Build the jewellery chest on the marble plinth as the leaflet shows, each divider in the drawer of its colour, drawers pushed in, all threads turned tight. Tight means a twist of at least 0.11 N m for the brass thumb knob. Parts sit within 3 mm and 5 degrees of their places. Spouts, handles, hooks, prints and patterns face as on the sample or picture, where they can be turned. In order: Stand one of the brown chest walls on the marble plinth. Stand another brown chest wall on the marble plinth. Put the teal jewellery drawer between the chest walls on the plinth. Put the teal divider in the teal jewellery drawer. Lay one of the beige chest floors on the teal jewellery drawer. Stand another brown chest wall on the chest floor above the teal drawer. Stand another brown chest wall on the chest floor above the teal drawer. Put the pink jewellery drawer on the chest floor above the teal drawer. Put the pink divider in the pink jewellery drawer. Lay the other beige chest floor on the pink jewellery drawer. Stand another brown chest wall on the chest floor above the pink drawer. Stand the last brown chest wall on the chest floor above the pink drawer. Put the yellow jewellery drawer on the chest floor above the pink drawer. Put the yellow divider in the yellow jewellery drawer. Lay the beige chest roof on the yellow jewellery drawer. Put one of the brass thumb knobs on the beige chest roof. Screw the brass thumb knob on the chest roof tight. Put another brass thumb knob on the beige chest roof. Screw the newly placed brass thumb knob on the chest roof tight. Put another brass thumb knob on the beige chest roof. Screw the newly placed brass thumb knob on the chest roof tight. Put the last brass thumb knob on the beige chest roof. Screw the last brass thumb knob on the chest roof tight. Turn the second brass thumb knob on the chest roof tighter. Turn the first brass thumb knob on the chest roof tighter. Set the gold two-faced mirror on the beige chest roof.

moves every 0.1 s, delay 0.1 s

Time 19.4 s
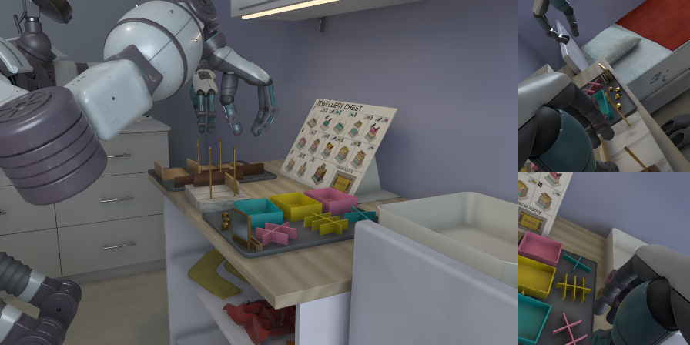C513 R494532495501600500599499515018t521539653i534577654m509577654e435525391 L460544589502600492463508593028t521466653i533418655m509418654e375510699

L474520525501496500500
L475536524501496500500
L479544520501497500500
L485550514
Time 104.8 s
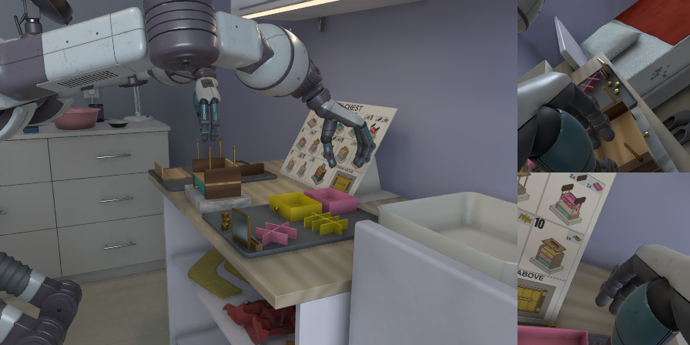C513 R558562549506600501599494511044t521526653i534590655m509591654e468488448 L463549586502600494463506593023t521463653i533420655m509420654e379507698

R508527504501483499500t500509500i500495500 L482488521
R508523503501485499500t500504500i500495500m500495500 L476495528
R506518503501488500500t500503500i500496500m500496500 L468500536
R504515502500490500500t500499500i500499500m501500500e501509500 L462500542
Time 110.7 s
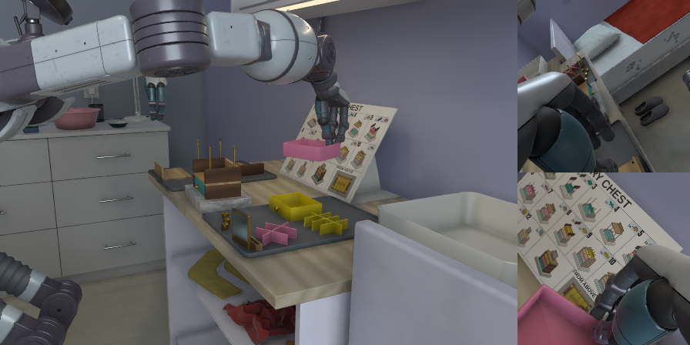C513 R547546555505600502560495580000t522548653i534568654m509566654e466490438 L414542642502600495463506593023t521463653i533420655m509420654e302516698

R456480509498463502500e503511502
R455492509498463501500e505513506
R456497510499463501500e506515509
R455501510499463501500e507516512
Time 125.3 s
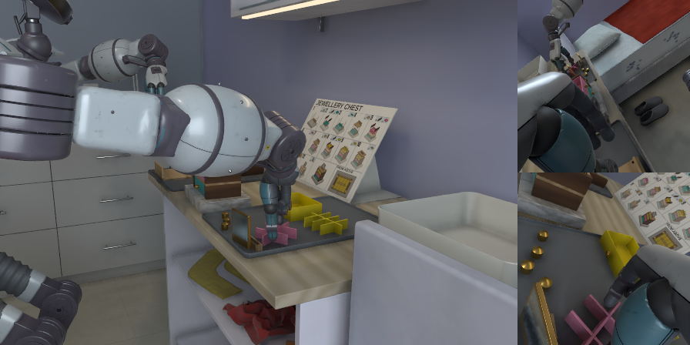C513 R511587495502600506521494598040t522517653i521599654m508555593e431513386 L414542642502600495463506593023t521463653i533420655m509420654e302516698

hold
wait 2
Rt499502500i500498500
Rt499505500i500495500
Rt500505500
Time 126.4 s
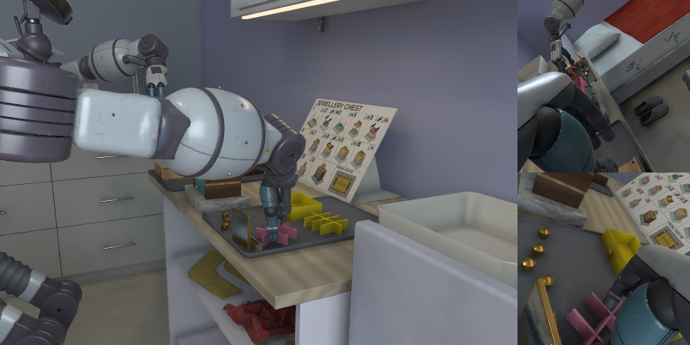C513 R511589495502600506521494598029t521524653i522592654m508555593e431514386 L414542642502600495463506593023t521463653i533420655m509420654e302516698

Rm500500499
Rt501509498i501491498m500500496
Rt502515497i502485497
Rt502515497i502485497m500500496
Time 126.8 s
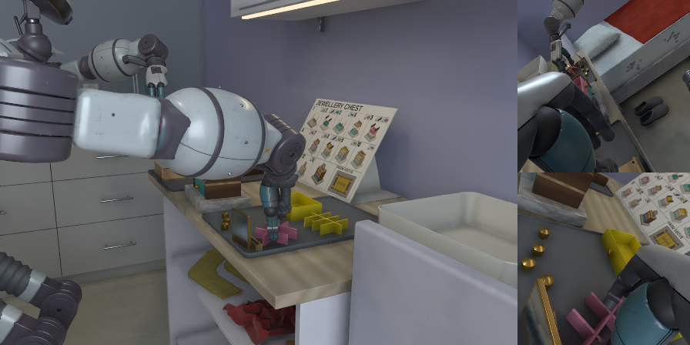C513 R511589495502600506521494598026t521526653i522590654m508555590e431514386 L414542642502600495463506593023t521463653i533420655m509420654e302516698

Rt501517497i502484497m500500496
Rm500500496
Rm500500496
Rt502516497m500500496
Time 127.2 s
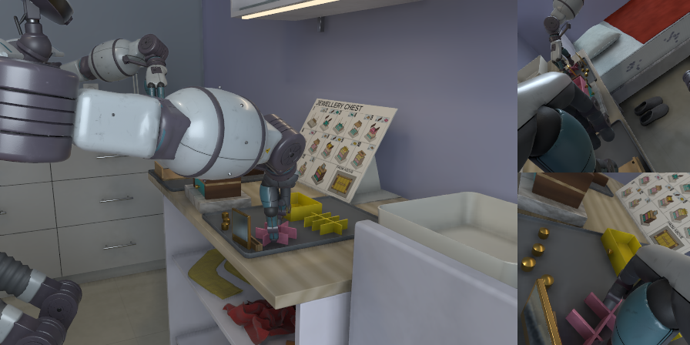C513 R511589495502600506521494598025t521526653i522589654m508555585e431514386 L414542642502600495463506593023t521463653i533420655m509420654e302516698

hold
R500499500m500500496
R500494500
R500487501500499500500
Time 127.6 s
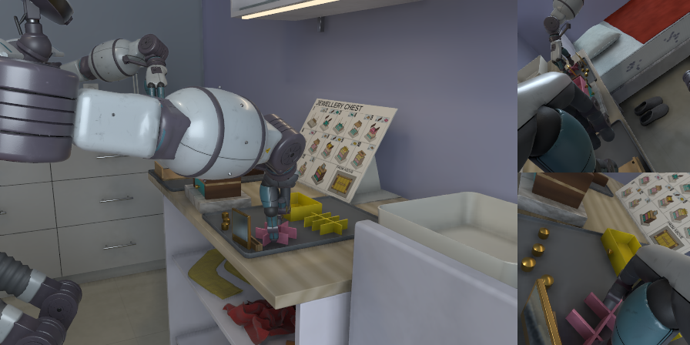C513 R511588495502600506521494598025t521526653i522589654m508555580e431514386 L414542642502600495463506593023t521463653i533420655m509420654e302516698

R497479506500498500500m500501499
R493473513500496500500
R489467521501493501500e507489506
R486462527501490501500e511487510
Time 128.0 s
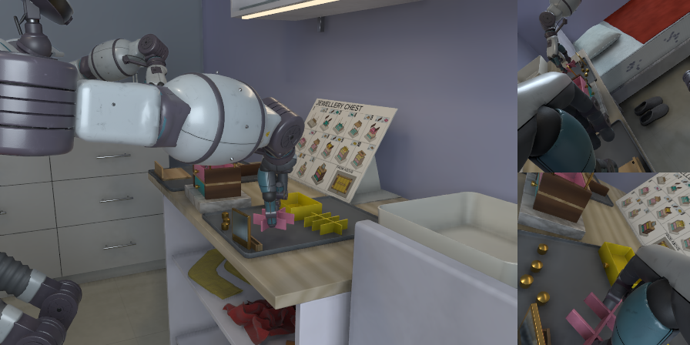C513 R509579499502600506517494598026t521526653i522589654m508556579e431512387 L414542642502600495463506593023t521463653i533420655m509420654e302516698

R482458534501488501500e515485514
R479455541502486501500e520486519
R476455546502484502500e523487522
R474457550502483502500e527487528
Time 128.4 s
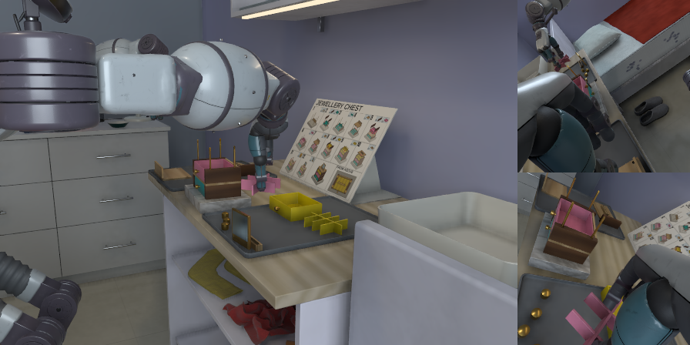C513 R499560516499600509497491600026t521526653i522589654m508556579e439505394 L414542642502600495463506593023t521463653i533420655m509420654e302515698

R473458552502482502500e529484533
R472460553502482502500e529486535
R472467552502482503500e530489539
R473476552502482503500e530493542
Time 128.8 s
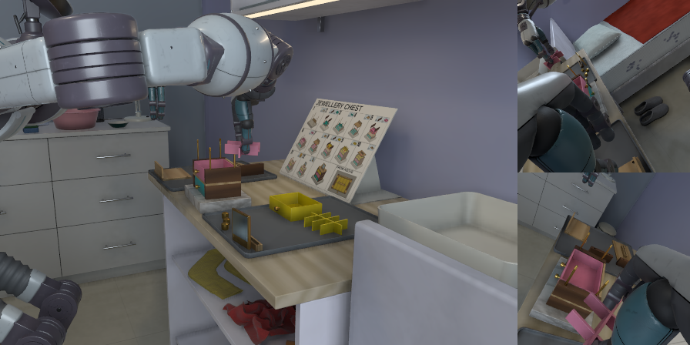C513 R489545535495599510475489596026t521526653i522589654m508556579e448500404 L414542642502600495463506593023t521463653i533420655m509420654e302515698

R473486552502482502500e529497544
R473495551501483502500e528501546
R475506547501484502500e525506544
R479513541501486502500t503517497e521509540
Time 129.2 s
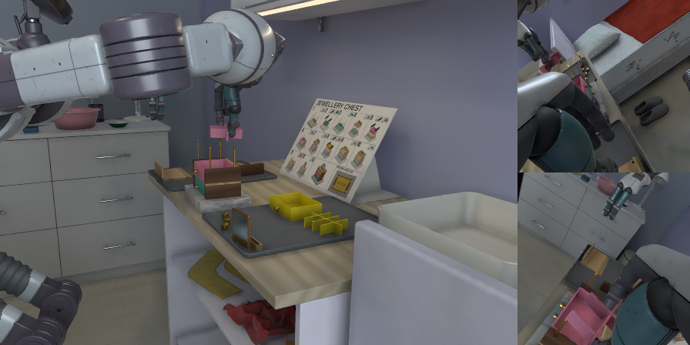C513 R478540556490599509452487587026t521526653i522589654m508556579e460498422 L414542642502600495463505593023t521463653i533420655m509420654e302515698

R483521533501489502500e517512535
R486524526501491502500e513513528
R489527519501494501500
R493526513501496500500
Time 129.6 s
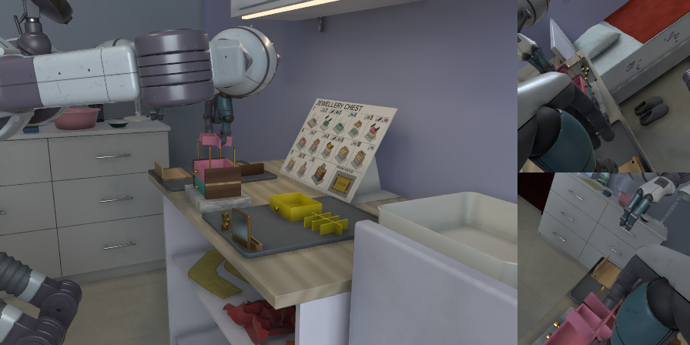C513 R470549569486599508440485578026t521526653i522589654m508556579e467502437 L414542642502600495463506593023t521463653i533420655m509420654e302515698

R497524506500498500500
R499519501
R500515499e500506499
R500510499e500502500
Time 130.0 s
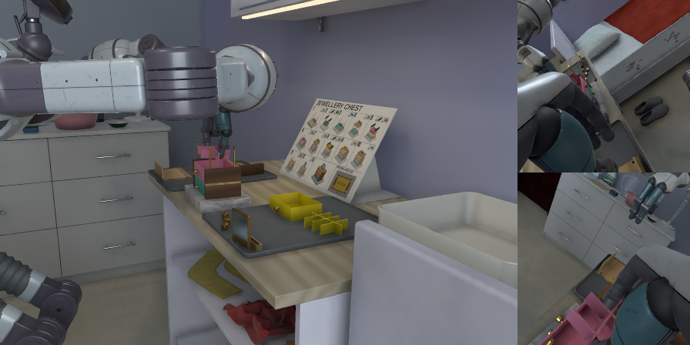C513 R469558571486599508438485577026t521526653i522589654m508556579e469508441 L414542642502600495463506593023t521463653i533420655m509420654e302515698

R500505500
hold
R500501500
hold
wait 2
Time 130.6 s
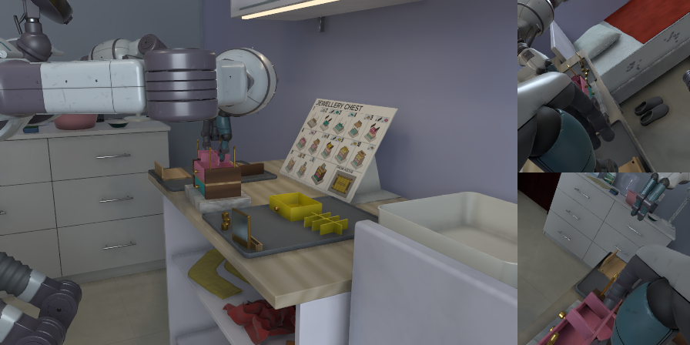C513 R469560571486599508438485577026t521526653i522589654m508556579e469509441 L414542642502600495463506593023t521463653i533420655m509420654e302515698

R500501501501500500500
R501502501501499500500
R501503500
R501504500
R501504500
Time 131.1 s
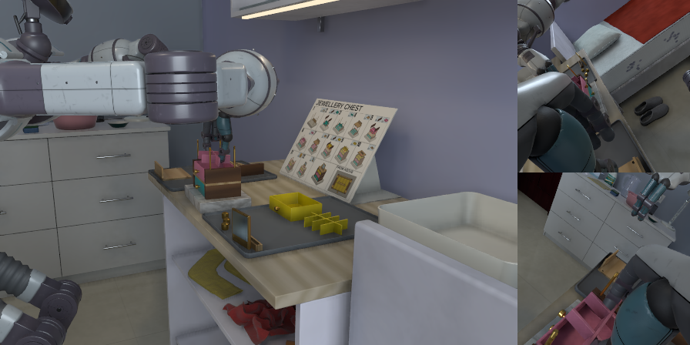C513 R469561571486599509437484576026t521526653i522589654m508556579e469510441 L414542642502600495463506593023t521463653i533420655m509420654e302515698

R501504500
R502504499
R501505499500500499500
R500504500499500497500
